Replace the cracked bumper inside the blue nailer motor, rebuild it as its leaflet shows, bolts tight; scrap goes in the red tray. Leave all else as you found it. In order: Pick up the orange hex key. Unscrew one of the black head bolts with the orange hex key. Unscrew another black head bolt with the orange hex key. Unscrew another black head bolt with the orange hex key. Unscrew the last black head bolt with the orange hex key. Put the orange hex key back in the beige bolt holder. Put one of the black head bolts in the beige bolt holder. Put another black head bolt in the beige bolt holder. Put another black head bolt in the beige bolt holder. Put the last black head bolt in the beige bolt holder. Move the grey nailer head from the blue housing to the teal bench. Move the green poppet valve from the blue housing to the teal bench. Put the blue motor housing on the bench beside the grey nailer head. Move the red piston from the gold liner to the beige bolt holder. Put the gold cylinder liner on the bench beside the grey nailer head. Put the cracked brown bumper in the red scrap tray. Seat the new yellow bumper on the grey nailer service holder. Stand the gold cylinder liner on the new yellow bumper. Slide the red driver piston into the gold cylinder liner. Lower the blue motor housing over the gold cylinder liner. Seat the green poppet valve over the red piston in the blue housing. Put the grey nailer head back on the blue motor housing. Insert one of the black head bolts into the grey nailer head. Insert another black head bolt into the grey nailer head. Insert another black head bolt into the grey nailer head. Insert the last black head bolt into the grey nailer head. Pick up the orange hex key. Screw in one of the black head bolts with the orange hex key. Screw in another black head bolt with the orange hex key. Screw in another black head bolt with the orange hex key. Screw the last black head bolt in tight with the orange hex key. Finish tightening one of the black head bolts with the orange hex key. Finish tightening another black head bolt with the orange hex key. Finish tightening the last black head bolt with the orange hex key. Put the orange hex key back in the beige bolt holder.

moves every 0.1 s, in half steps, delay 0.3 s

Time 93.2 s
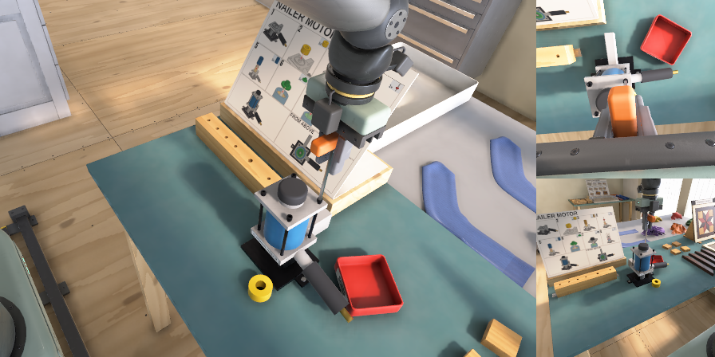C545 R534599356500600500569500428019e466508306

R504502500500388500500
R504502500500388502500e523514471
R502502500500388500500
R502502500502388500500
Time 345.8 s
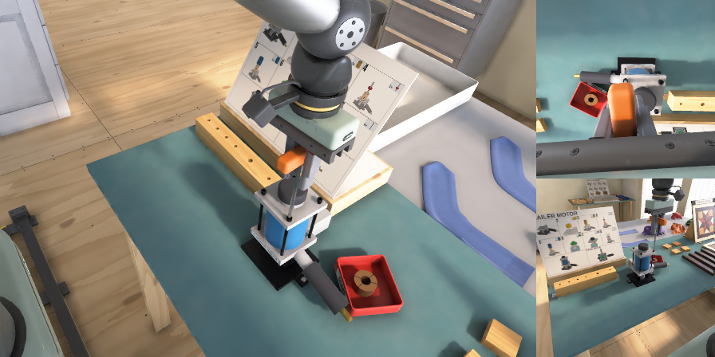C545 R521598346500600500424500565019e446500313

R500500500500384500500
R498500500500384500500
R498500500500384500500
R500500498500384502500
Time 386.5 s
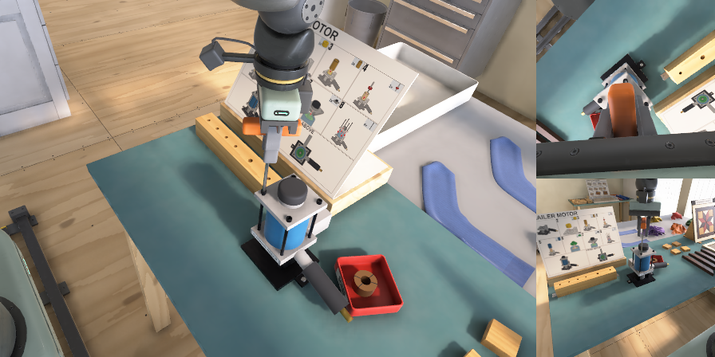C545 R511598359500600500494500600019e449500306

R500508500500546500500
R500508500500594500500
R500508500500612500500
R500508500500614500500
R500508500500616500500
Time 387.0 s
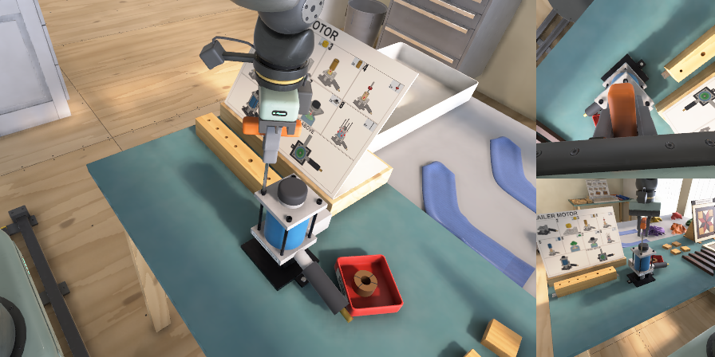C545 R511598359500600500508500600019e449500306

R500508500500616500500
R498508500500614500500
R498508500500614500500
R498508500500616500500
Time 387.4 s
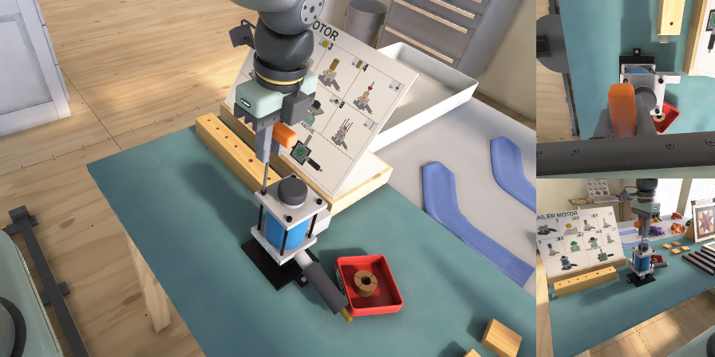C545 R511599359500600500580500560019e447500309

R500508500500616500500
R500508502500614500500
R500508502500614500500
R500508502500616500500
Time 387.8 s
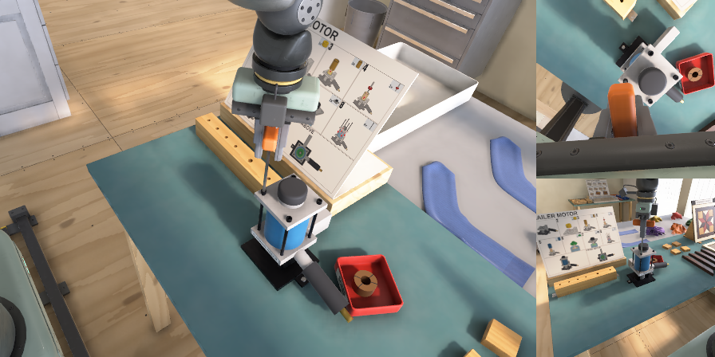C545 R510599359500600500598500478019e445500311

R500508502500616500500
R500508502500614500500
R500508502500614500500
R500508502500616500500
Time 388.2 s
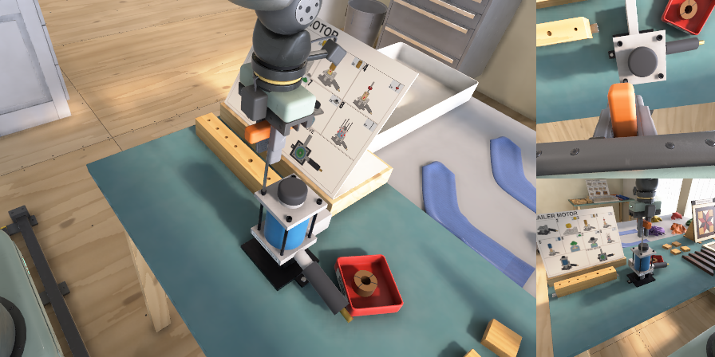C545 R510599359500600500547500412019e444500313

R500508502500616500500
R502508500500614500500
R502508500500614500500
R502508500500616500500
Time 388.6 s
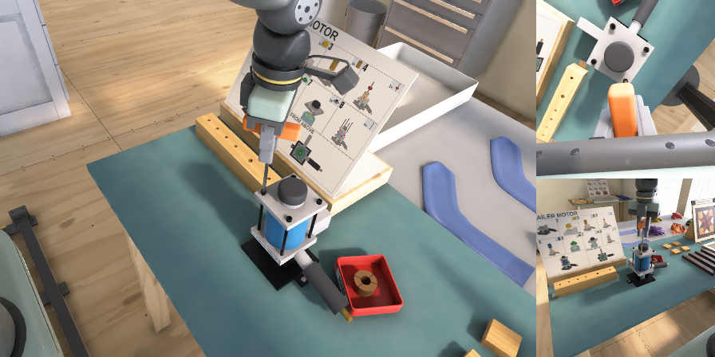C545 R510599359500600500464500407019e442500315

R500508502500616498500
R500508502500614498500
R502508500500614500500
R502508500500616500500
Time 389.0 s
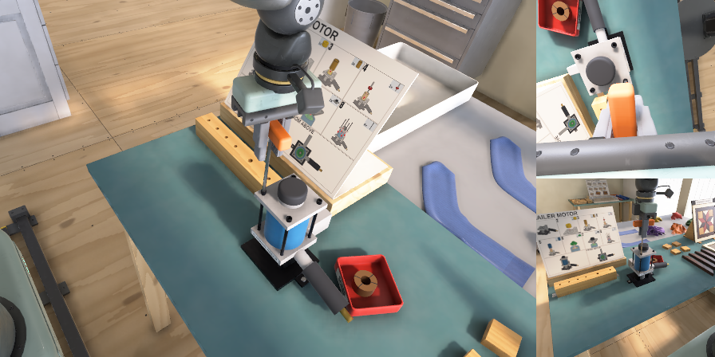C545 R511599359499600500406499466019e441500318

R502506500500608500500
R500500500500566500500
R500494500500516500500
R500492500500456500500
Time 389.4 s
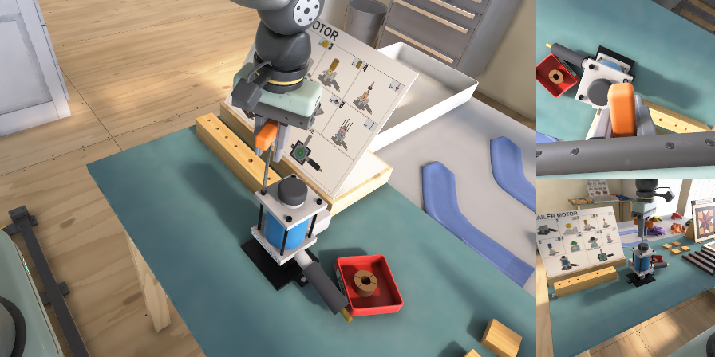C545 R511599359500600500413500549019e439500320

R498496500500408500500
R498500502500388500500
R498500502500384500500
R500500500500384500500
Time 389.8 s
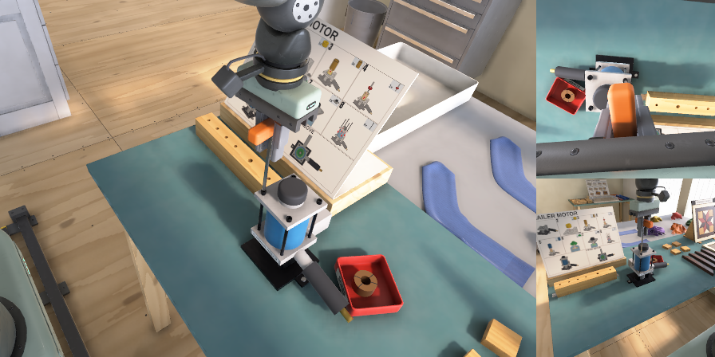C545 R511598359500600500421500561019e439500320

R500500500502384500500
R498500498502384500500
R498500498500384500500
R500500500500384500500
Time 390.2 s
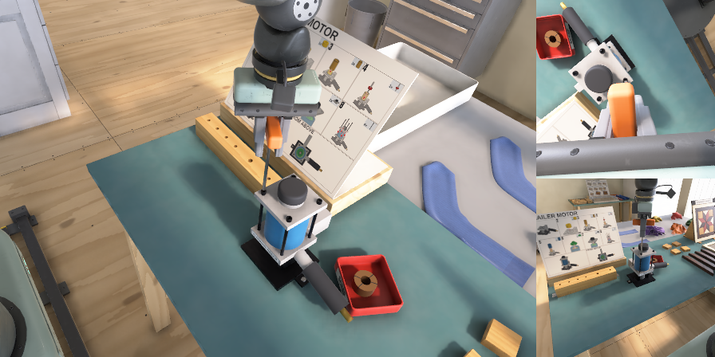C545 R510598359500600500402500479019e440500318

R500500500500384500500
R500500498500384500500
R500500498500382500500
R502500500500384500500
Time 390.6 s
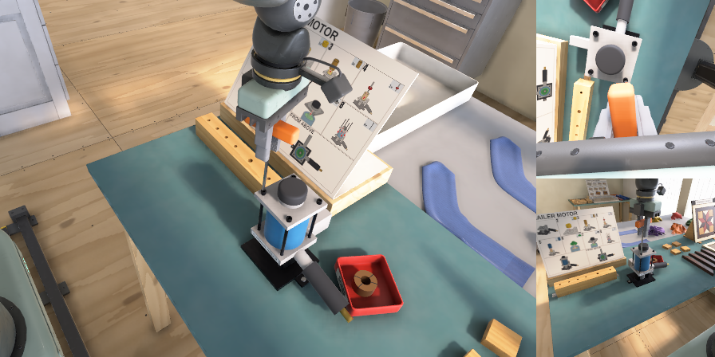C545 R510598359500600500454500411019e442499315

R500500500500384500500
R500502500500384500500
R500502498500384500500
R502500498500384500500
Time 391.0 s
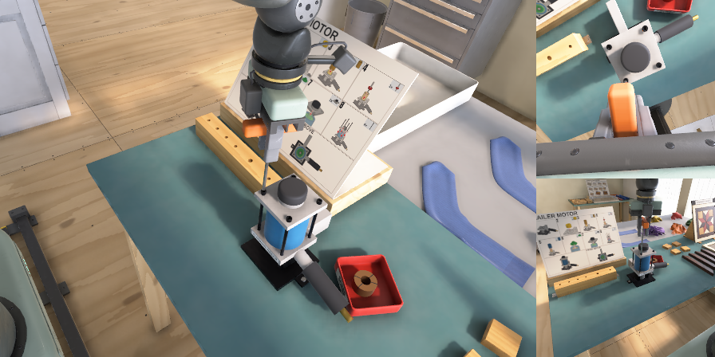C545 R510598359500600500540500408019e443499313

R502500500500384500500
R502500500500382500500
R500500500500382500500
R500500500500384500500
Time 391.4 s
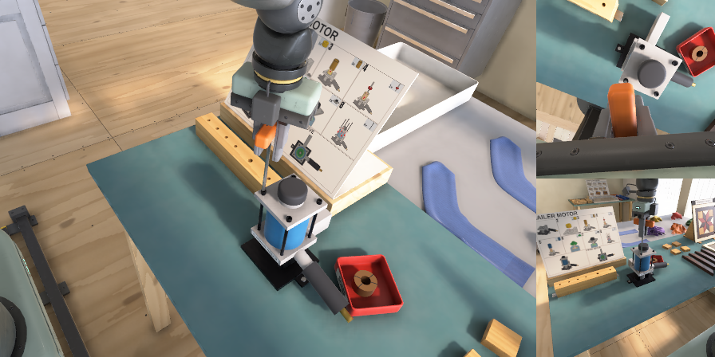C545 R510598359500600500596500472019e445499311

R500500502500384500500
R500500502502384500500
R500500500502392500500
R500506500500432500500
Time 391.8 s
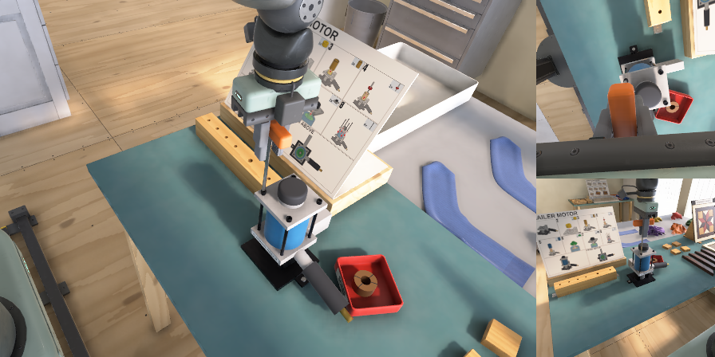C545 R511598359500600500582500557019e447500309

R500510500500476500500
R500508500
hold
hold
